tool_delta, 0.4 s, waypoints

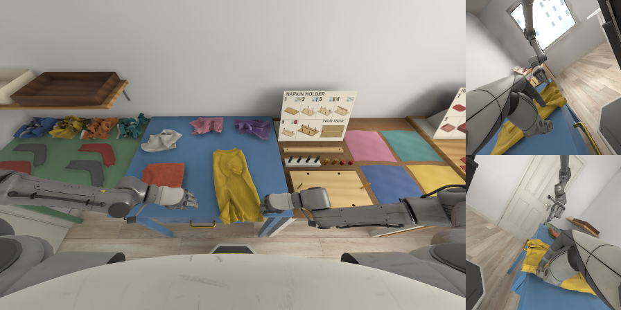R 135 713 202, -40 92 0, -91 -40 7, 0, tips 17 43 133, 18 58 134, 7 48 68, -11 47 60. L -174 637 196, 34 94 2, -94 34 -4, 18, tips 15 -27 134, 17 -76 136, 6 -47 80, -11 -44 71. Base. Head 0 54. Camera 1529, 0 81 59, 100 0 0

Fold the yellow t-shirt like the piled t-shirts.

R500499500501500501500t501512495i502488495m500500500r500500500 L502490507500500500494t500495499i500507499m500500499r500500499 B500500500
